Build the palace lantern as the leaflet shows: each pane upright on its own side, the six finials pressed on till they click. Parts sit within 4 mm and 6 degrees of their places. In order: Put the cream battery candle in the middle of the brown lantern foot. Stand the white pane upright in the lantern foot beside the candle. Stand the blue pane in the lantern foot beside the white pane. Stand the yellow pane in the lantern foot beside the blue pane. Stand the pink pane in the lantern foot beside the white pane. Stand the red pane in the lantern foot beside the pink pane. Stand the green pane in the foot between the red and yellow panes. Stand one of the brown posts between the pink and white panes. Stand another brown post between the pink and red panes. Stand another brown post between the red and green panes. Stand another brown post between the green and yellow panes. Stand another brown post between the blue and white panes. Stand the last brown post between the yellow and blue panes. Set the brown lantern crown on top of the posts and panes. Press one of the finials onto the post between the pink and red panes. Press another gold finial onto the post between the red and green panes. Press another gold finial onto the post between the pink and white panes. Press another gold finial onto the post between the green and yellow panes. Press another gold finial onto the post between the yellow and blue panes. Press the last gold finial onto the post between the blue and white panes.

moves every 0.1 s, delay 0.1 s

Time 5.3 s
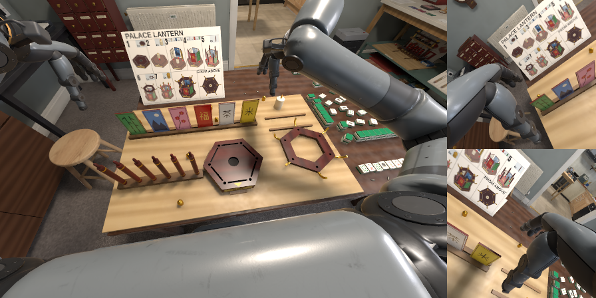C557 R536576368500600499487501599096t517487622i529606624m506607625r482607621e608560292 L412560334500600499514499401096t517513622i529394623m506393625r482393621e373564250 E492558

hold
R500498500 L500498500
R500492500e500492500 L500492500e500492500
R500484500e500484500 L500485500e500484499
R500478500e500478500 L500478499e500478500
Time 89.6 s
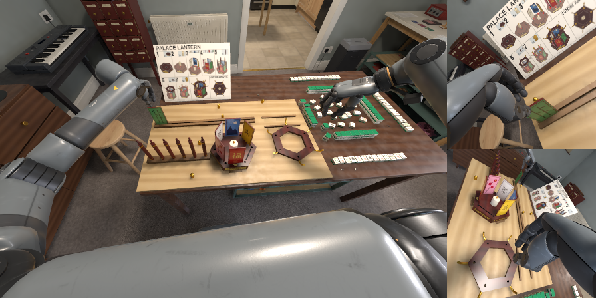C557 R594595347500600501411500545011t517533623i525560625m506560624r487540567e623564253 L414616390501600500507500400017t517470624i525436625m506437625r487460567e392577278 E492558

L500501500
L501508501
L502516501500499501500
L502522500
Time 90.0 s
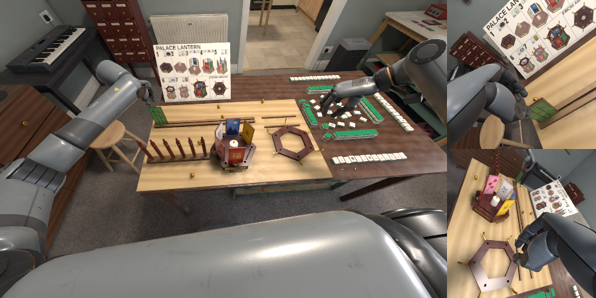C557 R594595347500600501411500545011t517533623i525560625m506560624r487540567e623564253 L414619390500600500507500400017t517470624i525436625m506437625r487460567e393578278 E492558

L501523500
L500519500
L500514500t500496500i500503500m500504500
L500509499t500494500i499505500m500506500
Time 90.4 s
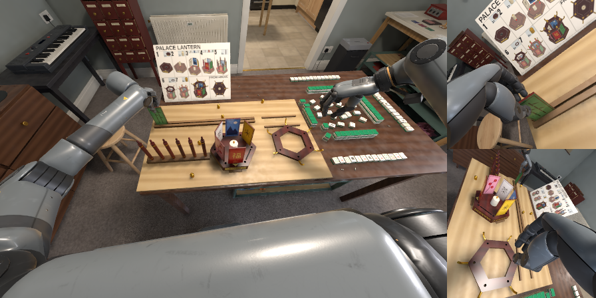C557 R594595347500600501411500545011t517533623i525560625m506560624r487540567e623564253 L414627390500600500508500400017t517470624i525437625m506437625r487460567e395581278 E492558

L500505499t500494500i499506500m500506500
Lt500495500i499506500m500506500
Lt500495500i499506500m500506500
Lt500497500i499506500m500503500
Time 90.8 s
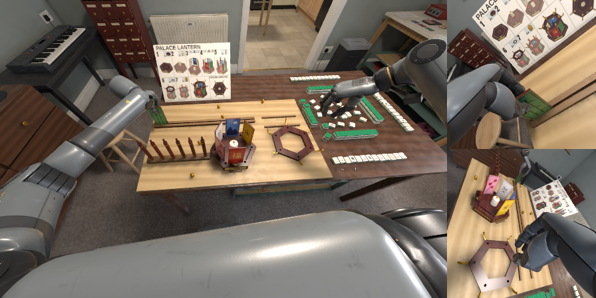C557 R594595347500600501411500545011t517533623i525560625m506560624r487540567e623564253 L414629390500600500508500400003t517464624i524444625m506444626r487460567e395582278 E492558

L500500500t501488495i500506497m500506496r500500499
Lt503475489i499510494m500511493r500500497
Lt505467483i499515492m500515490
Lm500515491r500500497
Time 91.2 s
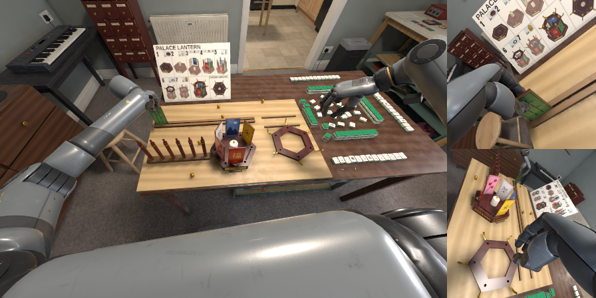C557 R594595347500600500411500545011t517533623i525560625m506560624r487540567e623564253 L414629390499600500508500400000t517461623i524446624m506446625r487460565e395582278 E492558

L500498500t505470485m500516491r500500497
L500493500r500500497
L500487500r500500497
L500482500
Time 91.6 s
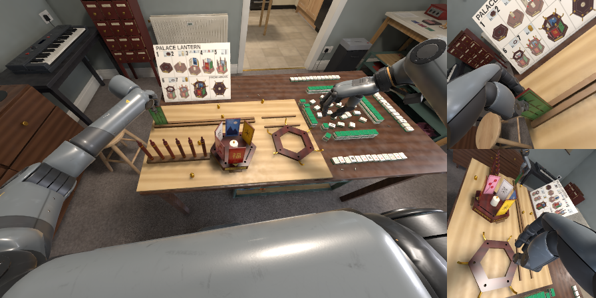C557 R594595347500600500411500545011t517533623i525560625m506560624r487540567e623564253 L414628390500600500508500400000t517461623i524445624m506446624r487460561e395581278 E492558

L500482499r500499497
L500488500
hold
L500499500i499517492r500499499
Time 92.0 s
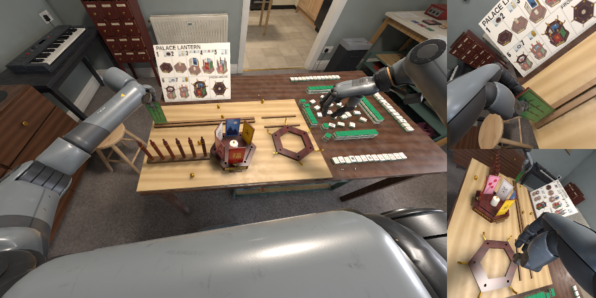C557 R594595347500600501411500545011t517533623i525560625m506560624r487540567e623564253 L414622390499600500508500400000t517461623i524445624m506446624r487459558e394579278 E492558

hold
L502499499500501500500e498497500
L514498498500505500500e499497501
L529495497501511500500
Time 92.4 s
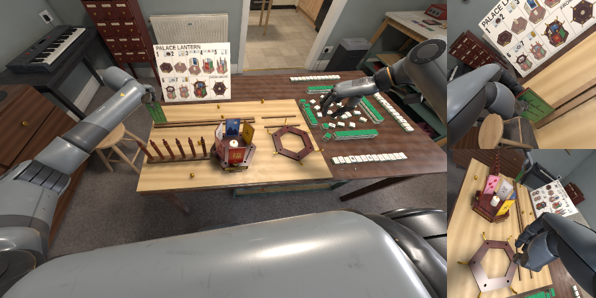C557 R594595347500600501411500545011t517533623i525560625m506560624r487540567e623564253 L417621390500600500505500400000t517461623i524445624m506446624r487458557e394579278 E492558

L542494495501516500500
L549493493501518500500
L552493493500519500500
L552493493500519500500
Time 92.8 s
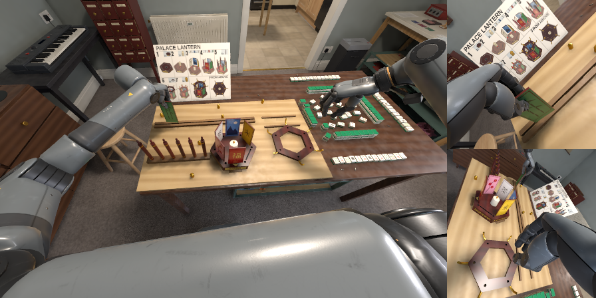C557 R594595347500600500411500545011t517533623i525560625m506560624r487540567e623564253 L436619387500600502479502402000t517461623i524445624m506446624r487458557e396579280 E492558

L552492493501520500500
L552493493501520499500
L551492494501519499500
L552492493501519500500e515494516
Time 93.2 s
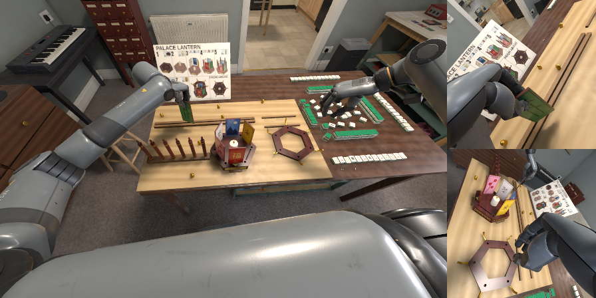C557 R594595347500600500411500545011t517533623i525560625m506560624r487540567e623564253 L459616384501600503452503412000t517461623i524445624m506446624r487458557e401579285 E492558

L552492493501520500500
L552492493501520500500
L551493493500519500500
L552493493500519500500
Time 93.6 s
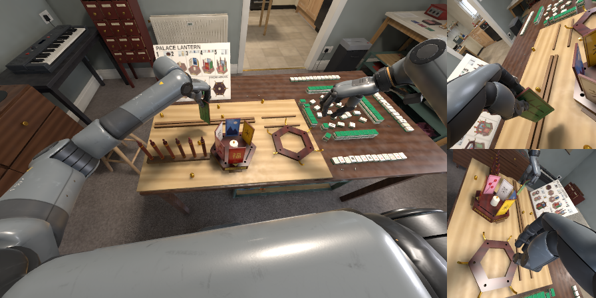C557 R594595347500600501411500545011t517533623i525560625m506560624r487540567e623564253 L481613381501600504429503430000t517461623i524445624m506446624r487458557e410576293 E492558

L552493494501519499500
L551493495501519499500
L551495496501519500500
L552497496501519500500
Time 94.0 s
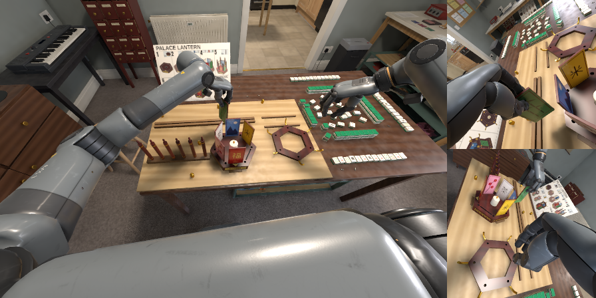C557 R594595347500600501411500545011t517533623i525560625m506560624r487540567e623564253 L504610379503600504412504454000t517461623i524445624m506446624r487458557e424573300 E492558

L551499493501519500500
L550499489502519500500
L547499482502519499500
L543499474501519499500
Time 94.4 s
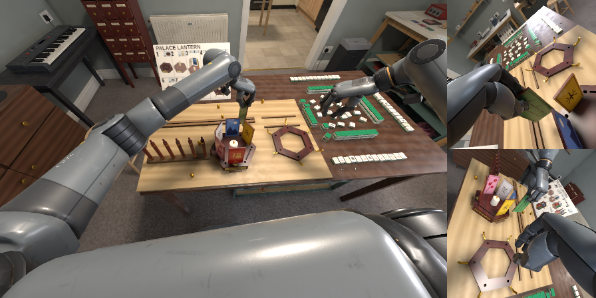C557 R594595347500600500411500545011t517533623i525560625m506560624r487540567e623564253 L525610374504600505402505481000t517461623i524445624m506446624r487458557e440569304 E492558

L537499466501520500500
L530499461501520500500e510500500
L521500457501519500500
L510500456501519500500
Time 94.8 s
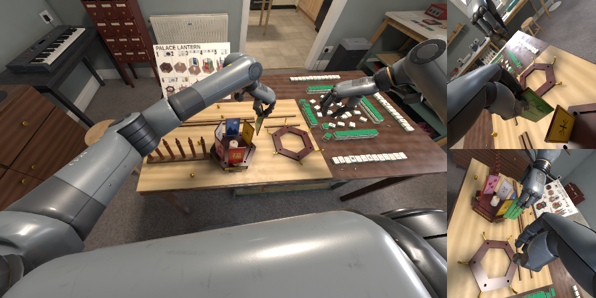C557 R594595347500600500411500545011t517533623i525560625m506560624r487540567e623564253 L539609358506600505401505510000t517461623i524445624m506446624r487458557e445569304 E492558

L495500458500519500500
L482501462500519500500
L470503467500519500500
L465506473500517500500
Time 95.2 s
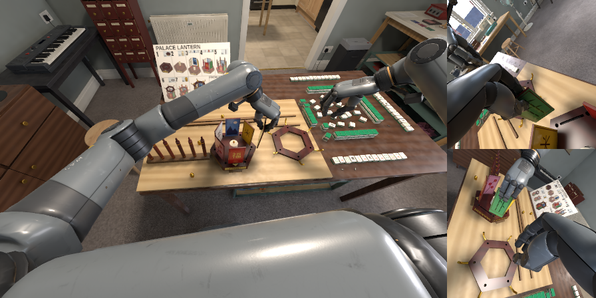C557 R594594347500600500411500545011t517533623i525560625m506560624r487540567e623564253 L533610341507600505408505538000t517461623i524445624m506446624r487458557e436574302 E492558

L473514483500511500500
L485521492499506501500
L494516497
hold
